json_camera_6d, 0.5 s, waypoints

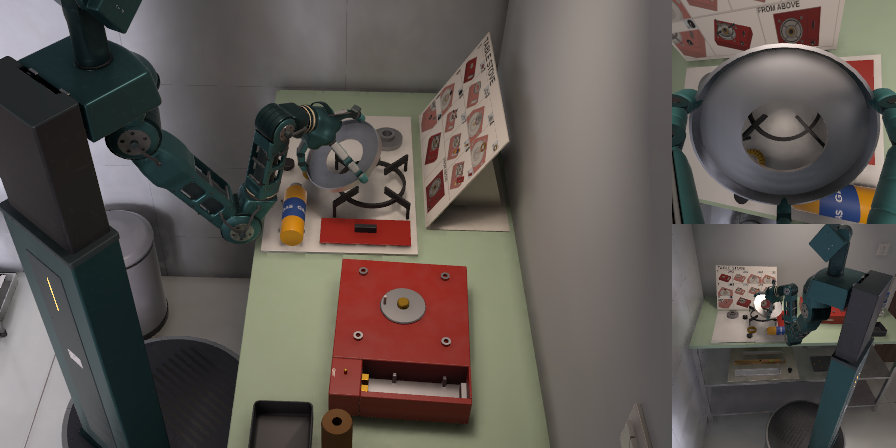R 17 -153 1899, 47 47 74, -43 86 -28, 148, tips 0 -96 144, 84 49 143, -84 49 144. Base. Camera 1370, 1 -71 -70
{"arm": {"position": [0.017, -0.153, 1.899], "rotation": [0.772, 0.188, -0.607, -0.428, 0.860, -0.277], "gripper": 0.148, "thumb": [0.000, -0.096, 0.144], "index": [0.084, 0.049, 0.143], "middle": [-0.084, 0.049, 0.144]}, "base": [0.000, 0.000, 0.000]}

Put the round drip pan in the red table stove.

{"arm": {"position": [0.061, -0.060, 1.794], "rotation": [0.618, 0.259, -0.743, -0.602, 0.764, -0.234], "gripper": 0.148, "thumb": [0.000, -0.064, 0.154], "index": [0.041, 0.024, 0.154], "middle": [-0.041, 0.024, 0.155]}, "base": [0.000, 0.000, 0.000]}
